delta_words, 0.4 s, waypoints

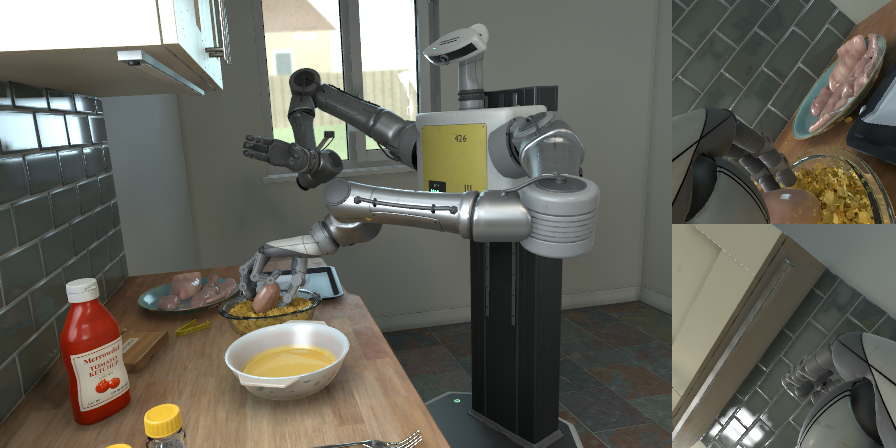R -155 52 1219, -11 -11 -99, -95 -28 14, 104, tips 9 -10 133, 25 112 135, 7 113 135, -11 113 131. L -151 318 894, -42 89 -17, 89 38 -25, 48, tips 13 -19 134, 26 -82 136, 7 -83 135, -11 -43 71. Camera 370, -1 20 98, 100 6 0

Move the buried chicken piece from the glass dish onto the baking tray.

R right 0 L right 0 close 24t502487500i500514500m500513500r500500500
